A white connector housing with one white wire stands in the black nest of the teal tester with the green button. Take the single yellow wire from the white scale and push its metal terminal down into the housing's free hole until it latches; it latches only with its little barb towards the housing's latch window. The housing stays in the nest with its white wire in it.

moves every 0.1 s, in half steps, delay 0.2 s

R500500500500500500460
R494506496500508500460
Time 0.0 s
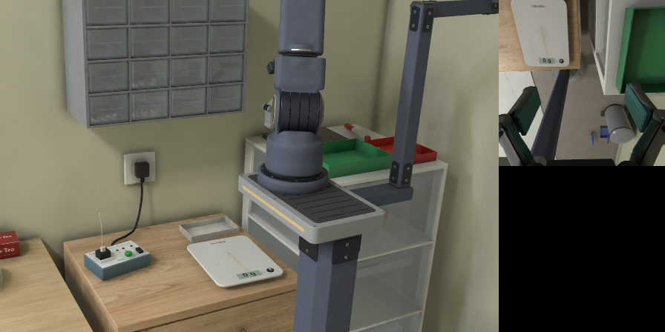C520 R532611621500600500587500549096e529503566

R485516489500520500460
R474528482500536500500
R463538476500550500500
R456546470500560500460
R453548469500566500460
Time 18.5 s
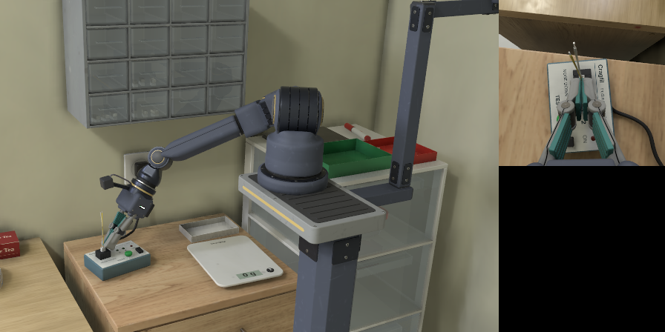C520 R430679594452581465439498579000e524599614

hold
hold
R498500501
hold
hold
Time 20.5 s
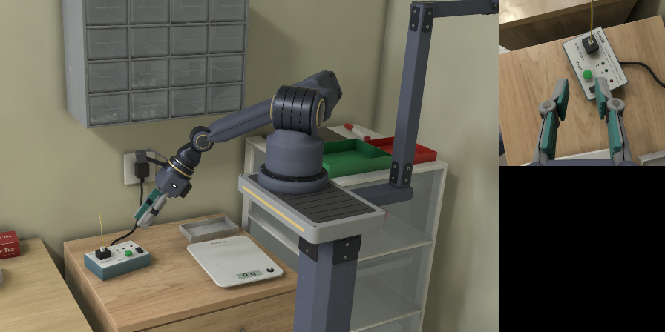C520 R450662595444581482470500595032e550587614

hold
hold
hold
hold
hold
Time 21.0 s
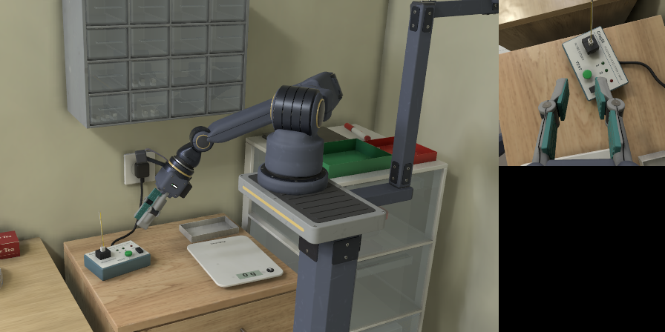C520 R450663595444581482470500595032e550587614

hold
hold
hold
hold
hold
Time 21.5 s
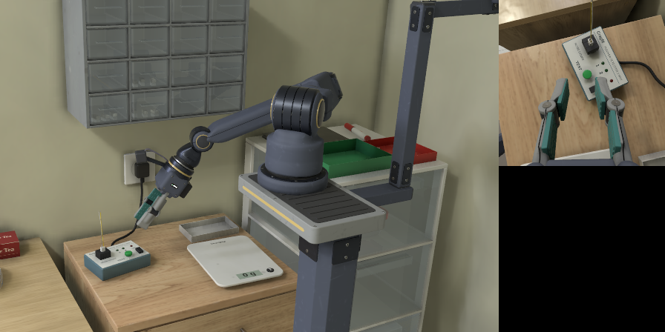C520 R450663595444581482470500595032e550587614

hold
hold
hold
hold
hold
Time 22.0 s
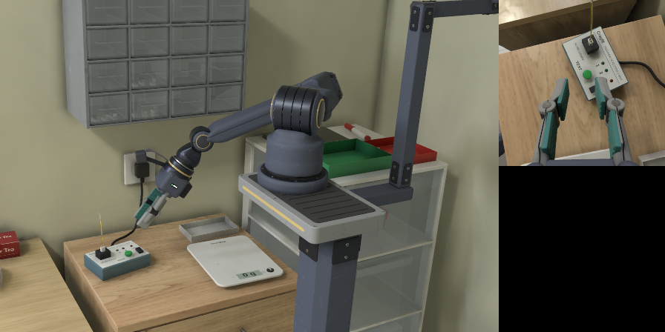C520 R450663595444581482470500595032e550587614

done
